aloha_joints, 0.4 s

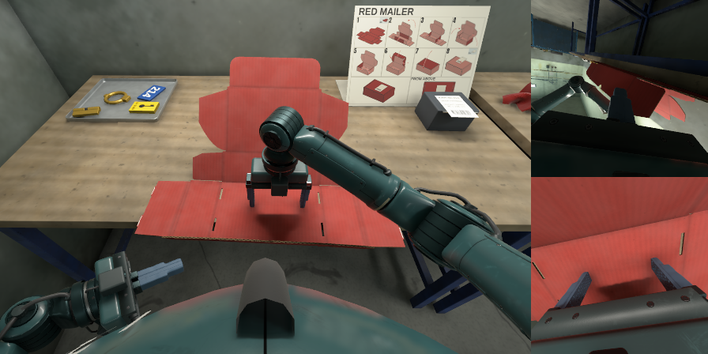R joints 51 11 -59 88 49 -106 61, 456 -28 795, 1 0 -100, -2 -100 0, 106. L joints -39 39 3 122 -61 43 -96, 295 166 809, 48 -86 -17, 88 48 2, 0. Torso joints 339. Base. Head 0 48. Camera 107 0 1265, 67 0 -74, 0 -100 0
[-0.677, 0.682, 0.054, 2.137, -1.060, 0.742, -1.674, 0.00, 0.896, 0.198, -1.025, 1.542, 0.861, -1.853, 1.067, 0.96, 0.339, 0.000, 0.000, 0.000, -0.001, 0.837]

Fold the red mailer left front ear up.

[-0.623, 0.711, 0.052, 2.108, -1.043, 0.768, -1.647, 0.00, 0.884, 0.203, -1.033, 1.537, 0.859, -1.836, 1.055, 0.97, 0.338, 0.000, 0.000, 0.000, 0.000, 0.836]
